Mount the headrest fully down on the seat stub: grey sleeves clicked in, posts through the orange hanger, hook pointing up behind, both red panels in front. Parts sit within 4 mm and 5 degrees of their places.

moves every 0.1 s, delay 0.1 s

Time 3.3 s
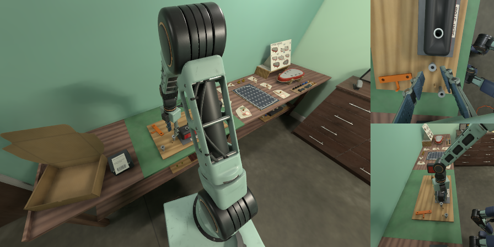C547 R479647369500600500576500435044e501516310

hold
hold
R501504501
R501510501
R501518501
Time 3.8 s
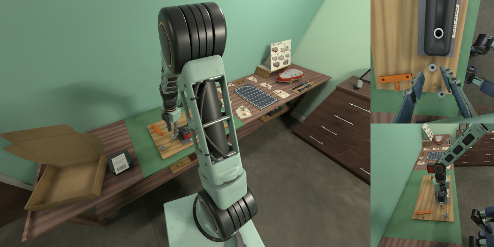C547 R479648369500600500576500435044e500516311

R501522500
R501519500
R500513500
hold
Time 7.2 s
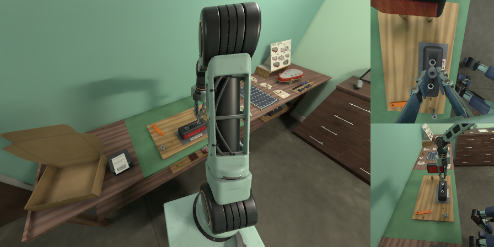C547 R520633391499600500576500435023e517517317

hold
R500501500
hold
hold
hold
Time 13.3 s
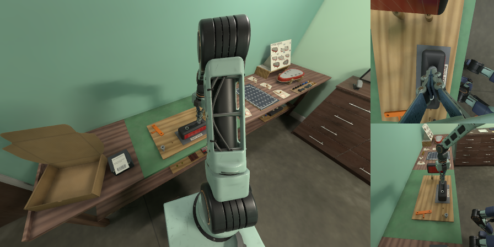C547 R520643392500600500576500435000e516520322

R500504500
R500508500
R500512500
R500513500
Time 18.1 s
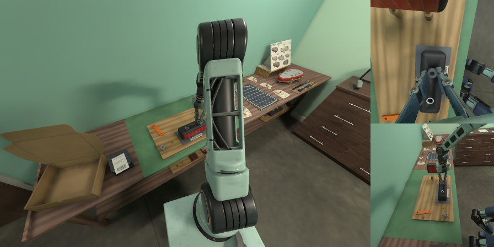C547 R521647392500600500576500435023e516522324

hold
R500498500
hold
hold
hold
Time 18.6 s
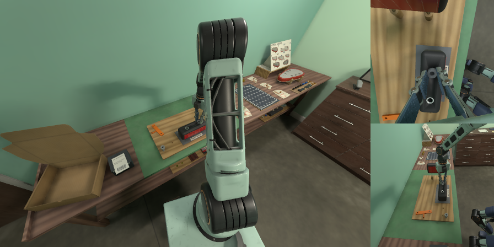C547 R521646392500600500576500435023e516521323

hold
R500497500
R500494500
R500493500
R500495500
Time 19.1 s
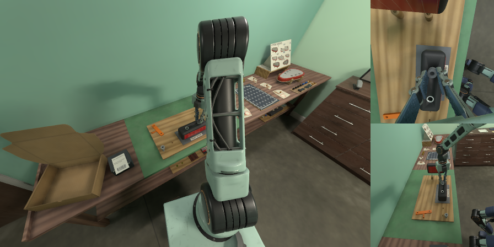C547 R521644392500600500576500435023e516521322

R500500500
R500505500
R500508500
R500508500
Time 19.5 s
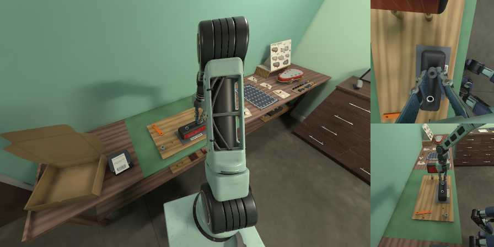C547 R521646392499600500576500435023e516521323

R500505500
hold
hold
R499501500500500499518
hold
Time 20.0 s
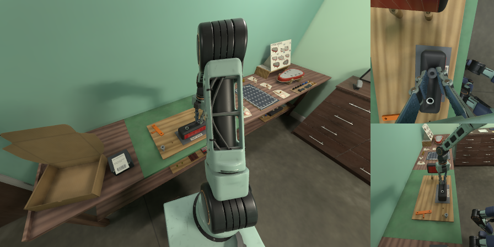C547 R521647392500600500576500435023e516522323

hold
R501500500
hold
hold
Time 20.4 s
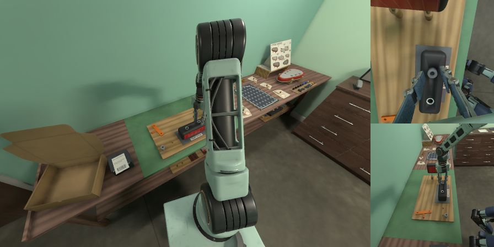C547 R521647392500600500576500435041e516522324

R500498500
R500494500
R500492500
R500491500
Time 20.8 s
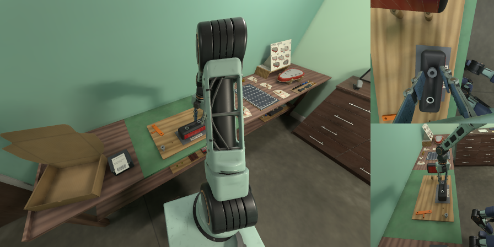C547 R521645392500600500576500435041e516521323

R500493500
hold
hold
hold
R500500500500500500460
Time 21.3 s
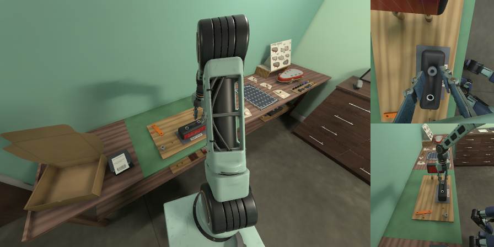C547 R521643392500600500576500435041e516520322

hold
hold
hold
hold
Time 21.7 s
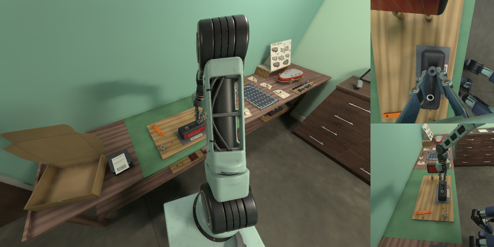C547 R521643392500600500576500435007e516520322

hold
R500503500
R500507500
R500512500
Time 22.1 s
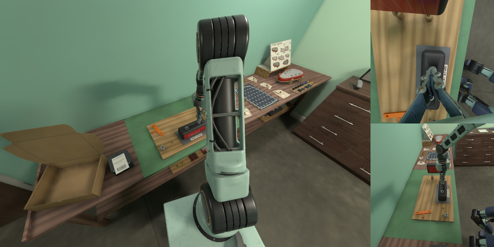C547 R521644392500600500576500435000e516521322

R500514500
R500514500
R500520500
R500522500
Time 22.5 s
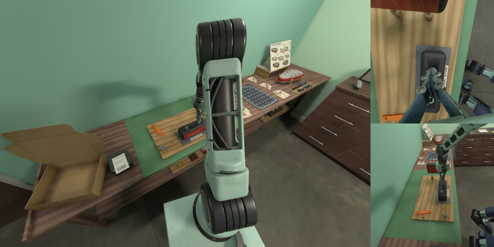C547 R521646393500600501576500435000e516522325

hold
R500521500499500500500
hold
hold
R499523500
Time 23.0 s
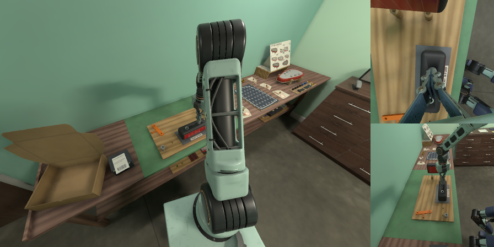C547 R521646393500600500576500435000e516522325

hold
R500524501
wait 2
R499520500
R499516500
R500508500
R500500500
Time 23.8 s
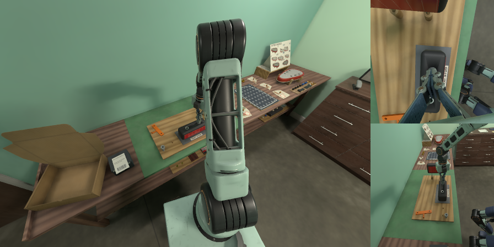C547 R521646392500600500576500435000e516522324

R500495500
R500492500
R500494501
hold
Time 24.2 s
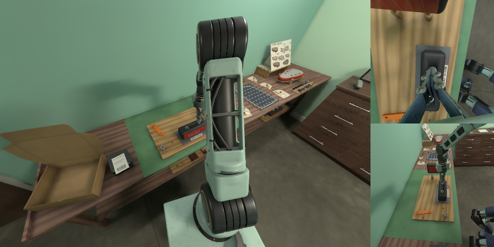C547 R521644392500600500576500435000e516521322

hold
hold
R500500500500500500540
R500500500500500500540
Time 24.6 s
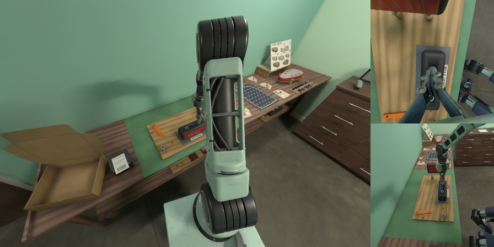C547 R521644392500600500576500435000e516521322

R500500500500500500540
hold
hold
hold
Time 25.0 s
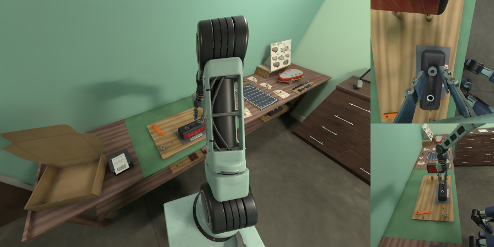C547 R521644392500600500576500435041e516521322

R500502500
R500505500
R500508500
R500508500
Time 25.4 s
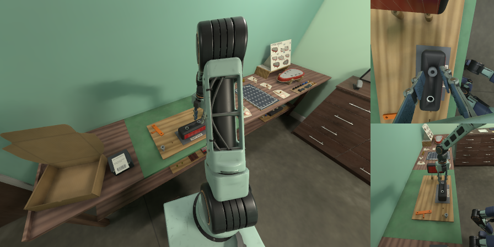C547 R521646392500600500576500435041e516521323

R500505499
hold
R500501500
hold
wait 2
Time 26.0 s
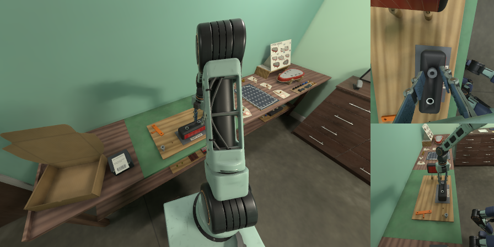C547 R521647392500600500576500435041e516522324

R500500500500500500469
hold
hold
hold
hold
